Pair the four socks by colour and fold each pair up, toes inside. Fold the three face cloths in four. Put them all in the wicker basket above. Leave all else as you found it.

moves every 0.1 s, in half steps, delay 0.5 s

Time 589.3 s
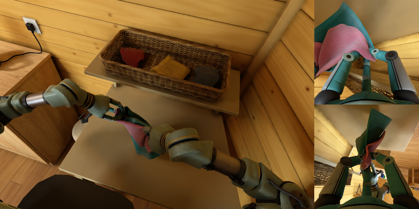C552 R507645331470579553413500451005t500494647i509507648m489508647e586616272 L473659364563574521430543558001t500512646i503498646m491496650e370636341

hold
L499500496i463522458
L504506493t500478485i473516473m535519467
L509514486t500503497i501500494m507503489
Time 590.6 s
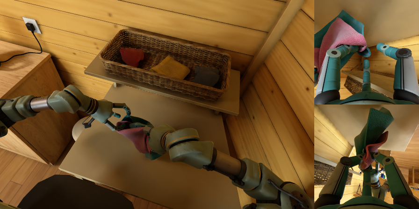C552 R508645331470579553413500451004t500494647i509507648m489508647e587616272 L477663360563575521430543558057t500538647i531482647m469482647e373639340

L501500496
L501500496
hold
L499500496
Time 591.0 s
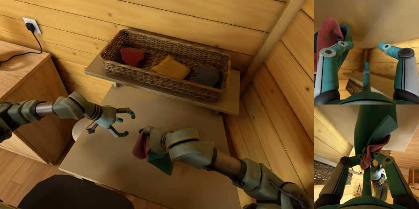C552 R508645331470579553413500451004t500494647i509507648m489508647e587616272 L480667357563575521430542558065t500540647i536479647m465480646e375643340

L498500498
L498500498
L498500498
hold
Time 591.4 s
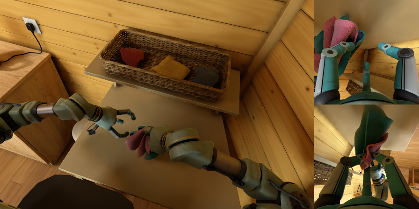C552 R508645331470579553413500451004t500494647i509507648m489508647e587616272 L480668356563575521430542558062t500539647i534480647m466480646e376643340

hold
L499498496
hold
hold
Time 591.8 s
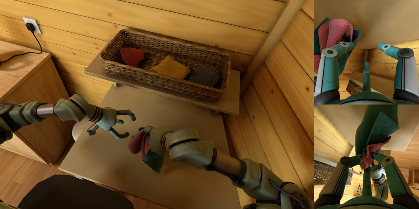C552 R508645331470579553413500451004t500494647i509507648m489508647e587616272 L480669356563575521430543558062t500539647i534481647m466480646e376644340

L493494496
L485488495
L475478495
L468474495
